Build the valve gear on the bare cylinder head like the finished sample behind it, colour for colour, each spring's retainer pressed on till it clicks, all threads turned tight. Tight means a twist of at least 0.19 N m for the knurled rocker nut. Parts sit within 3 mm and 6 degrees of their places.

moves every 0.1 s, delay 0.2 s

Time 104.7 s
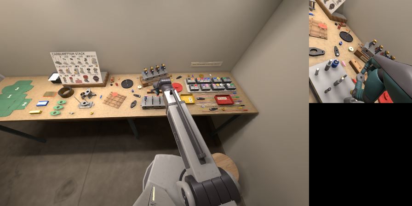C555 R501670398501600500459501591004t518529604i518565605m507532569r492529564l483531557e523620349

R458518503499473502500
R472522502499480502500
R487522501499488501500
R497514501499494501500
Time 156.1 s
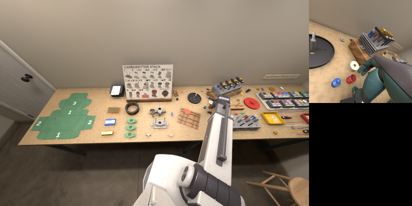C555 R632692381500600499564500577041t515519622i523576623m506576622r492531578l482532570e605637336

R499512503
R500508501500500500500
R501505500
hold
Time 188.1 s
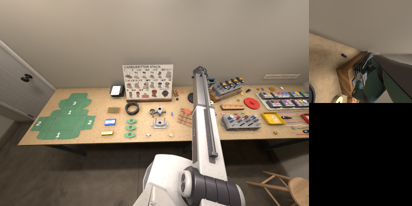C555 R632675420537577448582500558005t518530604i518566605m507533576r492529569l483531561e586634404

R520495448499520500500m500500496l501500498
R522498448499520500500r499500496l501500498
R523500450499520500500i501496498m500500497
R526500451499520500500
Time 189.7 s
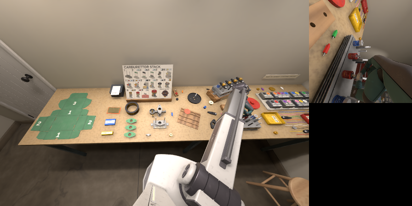C555 R671680346472576442590500456004t518530604i518565605m507533570r492529564l483531557e643636366

Rm500500504r500501502l501500504
Rm500500506r500501503l501500505
Rr499500503
hold
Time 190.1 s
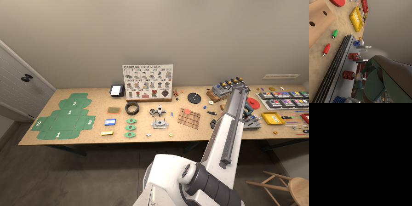C555 R671680346472576442590500456004t518530604i518566605m507533573r492530566l483531559e643637365

Rt500502499m500501502r499500501l500501503
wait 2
R500500501
R501500503
R501501504
R500502502
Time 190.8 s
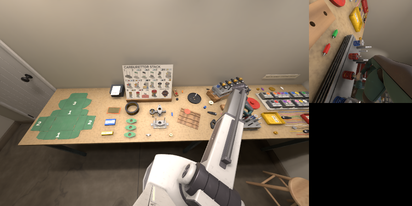C555 R671680346472576442590500456005t518530604i518566605m507534577r491530571l482531563e643637365

R500502501
R500502500
R500503500
R501504500
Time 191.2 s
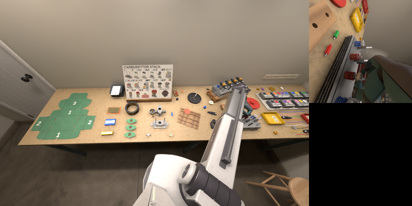C555 R671681347472576442590500456005t518530604i518566605m507534577r491530571l482531563e644637366

R501505500
R500505500
R500504500
R500504500
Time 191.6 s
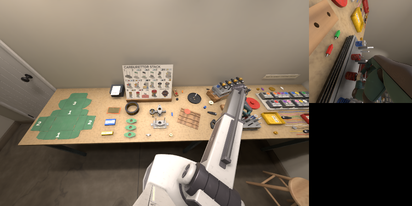C555 R671683347472576442590500456005t518530604i518566605m507534577r491530571l482531563e644639366

hold
hold
hold
Rt500501499i500499500
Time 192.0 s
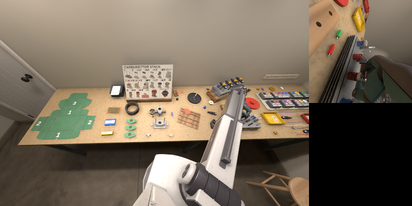C555 R671684347472576442590500456005t518530604i518566605m507534577r491530571l482531563e644640366

Rt500501500i500501500r500500499l500500499
Rt500499500r500500499l500500499
Rr500500501l500500501
R501498500t500498500i500501500r500500501l500500501
R500495500t500498500
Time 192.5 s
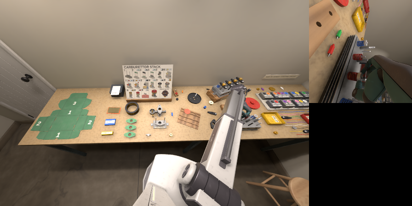C555 R671684347472576442590500456006t518529604i518567605m507534577r491530570l482531562e644640366

R500493501t500497500i500502500r500500499
R500492501m500501503r500500502l500501502
Rm500502506r500501503l501500504
Ri499501500m499502507l501500505
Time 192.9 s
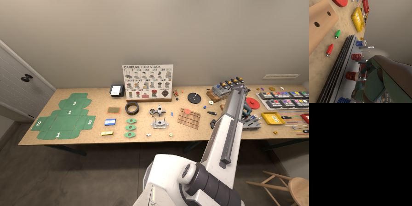C555 R671683347472576442590500456008t518527604i518568605m507534577r491530571l482531563e644639366

Rm499501506r500501503l501500504
Rm500501503r500501503l500501503
Rt500502500i500499500m500501502r500500503l500501503
Rt500505500i501495500l500501503
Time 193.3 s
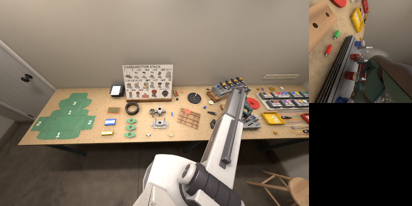C555 R671681347472576442590500456012t518525604i517570605m506535585r492531576l482531568e644638366

hold
R500501501i501495500
R500502501t500502500i501495499
R500502500i500496499
Rt500502500
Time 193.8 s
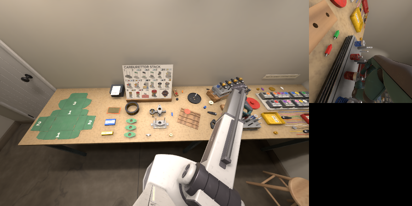C555 R671681347472576442590500456005t518530604i518565605m506536586r492531579l482532571e643638366

Rt500503500
R500501501t500501499i500498499r500500499
R500503501t500505497i501493496m500499497r500499497l501500498
R500505500t501508496i502489495m500498496r500499496l502499496
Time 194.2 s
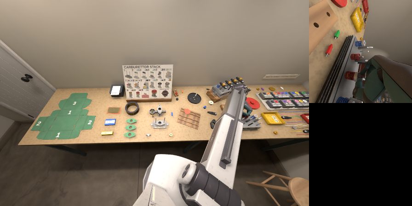C555 R671682347472576442590500456001t518533604i518562604m506536586r492531579l482532571e643638366

R500506500i502489494m500498496r500499496
R499507501i502491495m500498496r500499496l502499496
R499509502t501501500i501494497m500498496r500499496l501499496
R499511502t501499501i501496498m500499496r500499496l501499496
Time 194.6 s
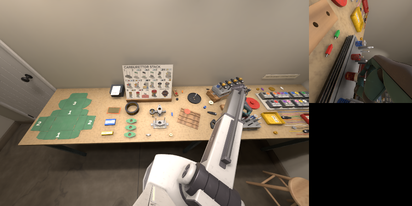C555 R671683347472577442590500456000t517537601i519560603m506535583r492530576l483531567e644639367

R499513502500500501500t501498502i500496499m500499496r500499496l501499496
R499514502t502496503i501497500m500499496r500499496l501500498
Ri500497500r500499496l500501499
Rt503498503i501496500m500500497r500500497
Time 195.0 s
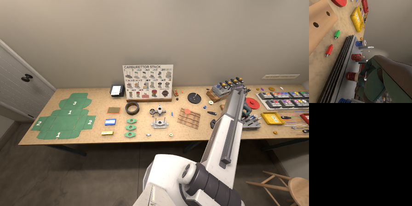C555 R672683348472577443590499456000t516538600i519561603m506533578r492529571l484530562e644640367

Rt503500502i501494499m500500497r500500497l500501499
Rt503501502i501493498m500500497r500500497l500501498
Rt502501501i501495498l500500499
R499509501t501500500i501498499m500500501r500500501l500500501
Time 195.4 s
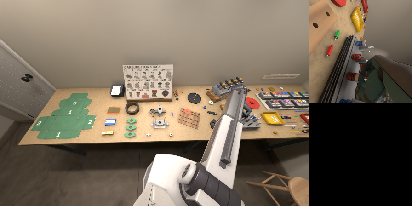C555 R672683348472577443590499455000t515537600i519560602m507532575r492529569l483531560e645640368

R499504501t500498500i500499500m500500502
R500491501i500500501
R500476501t500497501
R500467500i500501500m500500501l500500501
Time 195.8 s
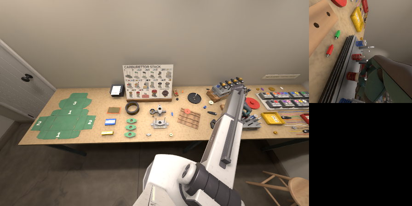C555 R672683348472577443590499456000t515538600i519562602m507532574r492529568l483531559e644640367

R500469500t501493502i499505501m500501503r500501503l500500504
R500480500t501490503i498509501
Rt502491503i499508502m500503509r500501503l500500503
Rr499501503l500500505
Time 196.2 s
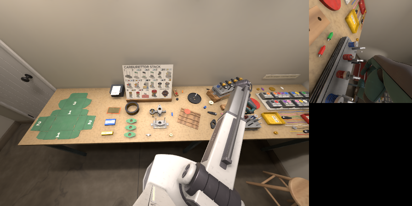C555 R671671347472577442590500456000t515534601i518563603m507532575r492529570l483531561e644629366

Rt501498501m500502507r499501503l500500505
Rr499501503l500500504
Rm500501503r500501503
Rl500501502 B500498500
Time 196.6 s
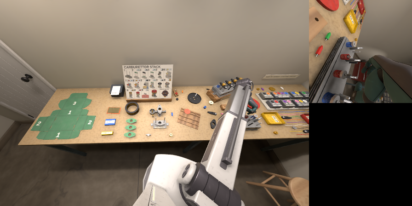C555 R671670347472577442590500456013t517525604i517571605m507535583r492530574l483531565e644628366

Rl500501502 B500494500
B499487500
Rl500501502 B498480500
B498473500
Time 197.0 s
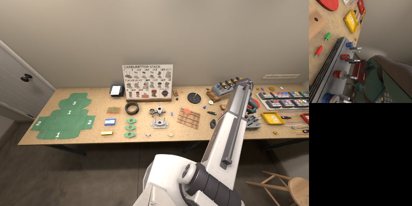C555 R671670347472576442590500456014t517524604i517571605m507536587r491531578l482531569e644628366

B498467500
B498460500
B497455500
B497450500
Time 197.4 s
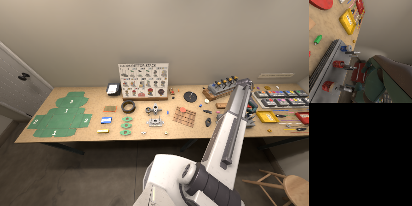C555 R674670346471577442589500455014t517524604i517571605m507536587r491531578l482532570e647629365

B497446500
B496441500
B496438500
B496436500
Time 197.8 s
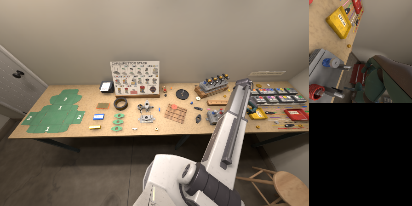C555 R675671345472577442590500456014t517524604i517571605m507536587r491531578l482532570e648630364

B496435500
B495433500
B495432500
B496432500
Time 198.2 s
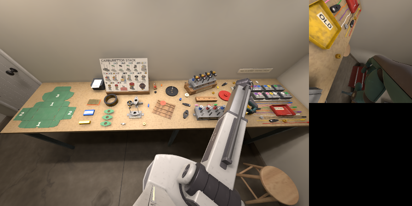C554 R677670346471577442590500456014t517524604i517571605m507536587r491531578l482532570e650628365

B496434500
B496434500
B496436500
B496440500
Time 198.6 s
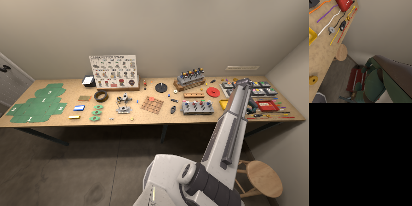C555 R673666345471576442590500456014t517524604i517571605m507536587r491531578l482532570e645624364

B496443500
B497448500
B497453500
B497458500
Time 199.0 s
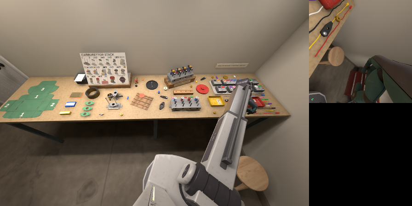C555 R673672344471576443589500455014t517524604i517571605m507536587r491531578l482532570e646630363

B498464500
B498471500
B498477500
B499484500
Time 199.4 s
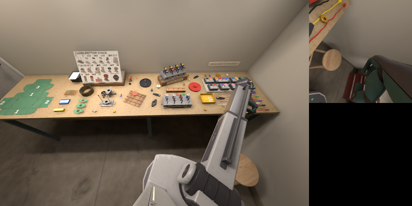C555 R676673343471577443589500455014t517524604i517571605m507536587r491531578l482532570e649631362

B500491500
hold
hold
hold
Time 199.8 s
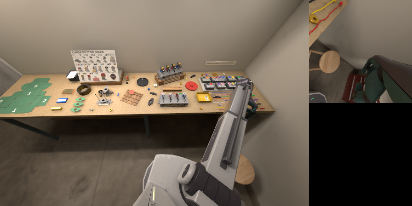C555 R671671344471577442589500455014t517524604i517571605m507536587r491531578l482532570e643629364

hold
hold
R496500512500497500500t500497501i499502500
R492500524501494500500t499494502i499506500
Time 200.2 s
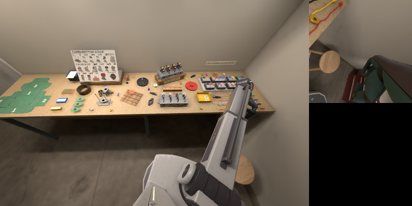C555 R670670345471576442590500455014t517524604i517571605m507536587r491531578l482532570e643628364

R491500528504493498500
R491500527509493496500
R490500528513492496500
R489500530514491496500
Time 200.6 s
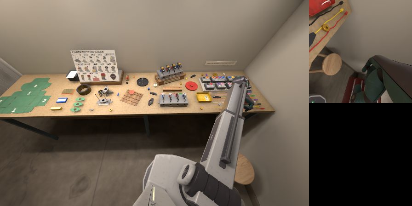C555 R668670353476578442593500462021t516520606i517576605m507536587r491531578l482532570e638628370

R488501532515491496500
R489503532516491496500
R490507530516491496500
R490513528516491497500
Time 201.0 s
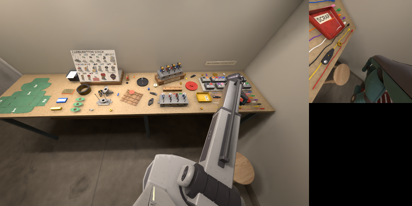C555 R664671365487588455596500473023t516519606i516577605m507536587r491531578l482532570e628624371

R491520524516491498500
R493525520517491498500
R495528514516491499500
R496531509515491500500
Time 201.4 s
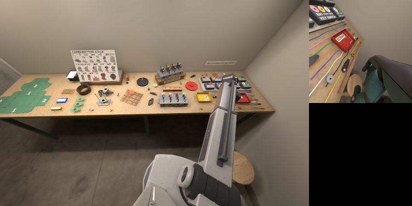C555 R659677380497598478599500489023t516519606i516577605m507536587r491531578l482532570e620626369

R498534506510491500500
R500536504505491500500
R500533502502493500500
R500526500
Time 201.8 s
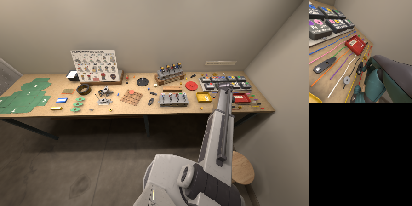C555 R657690386500600498600500503023t516519606i516577605m507536587r491531578l482532570e617637361

R501515499501499500500
hold
hold
hold
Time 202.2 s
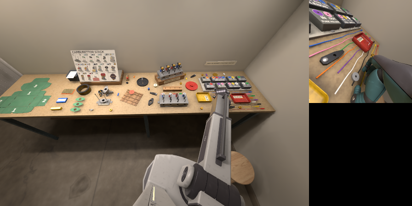C555 R657701386500600500600500509023t516519606i516577605m507536587r491531578l482532570e618647359

hold
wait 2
R501503504t501503499i501496500
R502506507t501504498i501495500
R502509506t501504499i501495500
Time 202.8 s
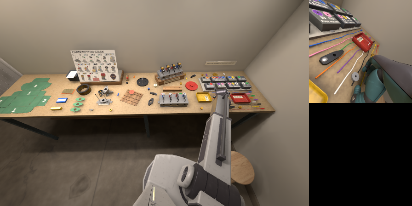C555 R658701386500600500600500509023t516519606i516577605m507536587r491531578l482532570e618647359

R501511504t500504499i500495500
R501510502t500504500i500495500
R501507501i500495500
R501503500500499500500t501503499i501495499
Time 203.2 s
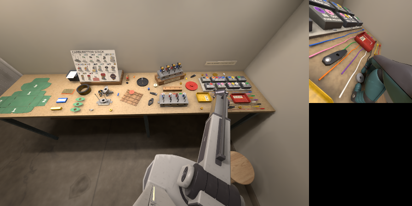C555 R658706389500600500600500509014t517524604i517570606m507536587r491531578l482532570e618650361

Rt501503500i501495500
Rt500503500i500496500
Rt500503500i500496500
Rt500500499i500499500
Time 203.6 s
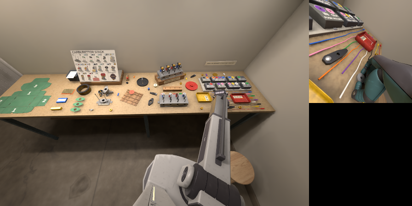C555 R658706389500600500599500510008t518528604i518565605m507536587r491531578l482532570e619651362

Rt500502498i500497498m500499497r500499497l501500498
Rt501503498i501496498m500498496r500499496l502499496
Rt501505499i501495499m500498496r500499496
R500500500t500504499i501495499m500498496r500499496l502499496
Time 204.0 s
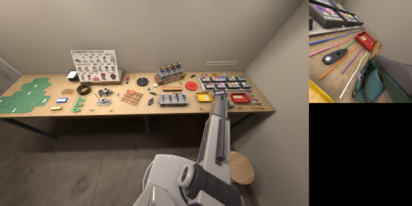C555 R658707389500600500599500510006t517529604i518564604m507536585r492531577l482532569e619651361

R500495501m500498496r500499496l501499496
R500487501500499500500m500499496r500499496l501499496
R499477500500493500500m500499496r500499496l501499496
R497469499500486500500m500499496r500499496l501500497
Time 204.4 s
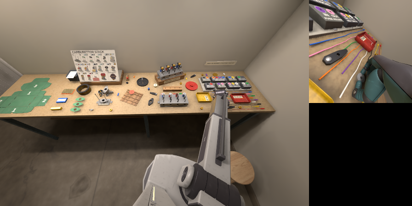C555 R658705389500600500599500510004t518529604i518564605m507533580r492530573l484530563e618650361

R491460499500479500500m500499496r500499496
R483454499500474500500m500499496r500499496l500501499
R474457499500472500500
R465464499500471501500m500500497r500500496l500501499
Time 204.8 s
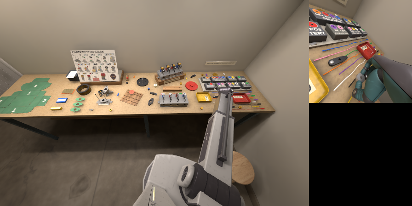C555 R656692388500600500595500530004t518529605i518564605m507532576r492529569l484530560e618639356

R457472499501471501500
R452480499501471501500
R449489501500472501500m500501498r500500497l500500499
R448495503500472501500
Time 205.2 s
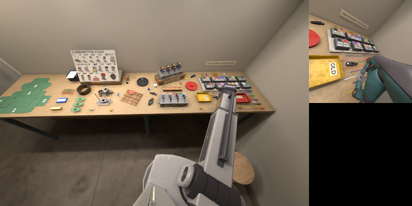C555 R641676388501600500574500567003t518529605i518564605m507532572r492528566l483531558e610625345

R447498505500471501500
R448500506500471501500
R448500507500471501500
R448501509500471502500
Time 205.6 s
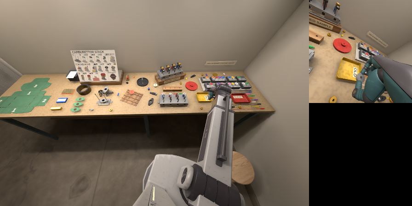C555 R615672389501600499534500594004t518529605i518564605m507533570r492528564l483531556e599622340

R448501511500472502500
R448501513500472502500
R448501514500471502500
R449501516500471501500
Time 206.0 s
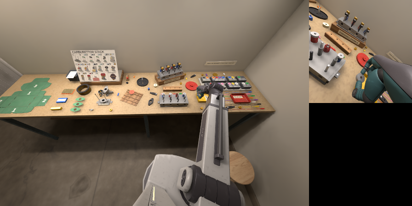C555 R595672392501600500496500600004t518529605i518564605m507533570r492528564l483531556e590622342

R450501518500471501500
R451503519500472502500
R454508519500473502500
R459514518500474501500
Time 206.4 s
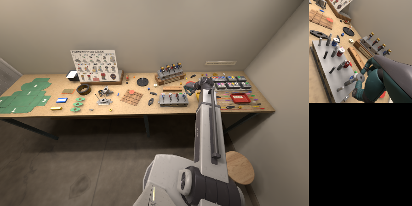C555 R570673400502600500449501586004t518529605i518564605m507533570r492528564l483531556e581622353

R472519513499481501500
R486520507499488501500
R495513502500494501500
hold
